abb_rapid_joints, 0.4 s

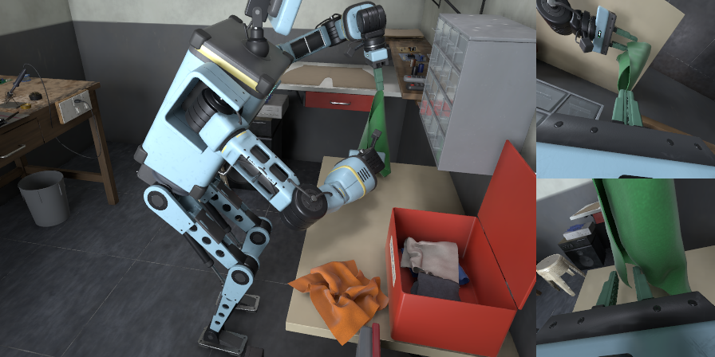R joints 82 18 -68 90 -79 39 -51, 481 133 76, -5 94 -33, 100 5 -2, 26. L joints 144 38 -85 108 98 -97 83, 504 156 314, 26 -2 -97, -22 97 -8, 1. Torso joints 338. Base. Camera 430 -1146 672, -19 85 -49, 97 22 0
T_ROB_R: MoveAbsJ [82.1,17.8,-68.5,90.5,-78.9,39.0,-51.3], vmax, fine, tool0;
T_ROB_R: g_MoveTo 26.3;
T_ROB_L: MoveAbsJ [143.8,38.3,-84.5,107.5,98.4,-96.7,83.4], vmax, fine, tool0;
T_ROB_L: g_MoveTo 0.7;
Set_torso [338.1];
Set_base [0.0,0.0,0.0];

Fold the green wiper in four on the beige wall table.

T_ROB_R: g_MoveTo 0.3;
T_ROB_L: g_MoveTo 1.9;
Set_base [-0.2,0.0,0.0];
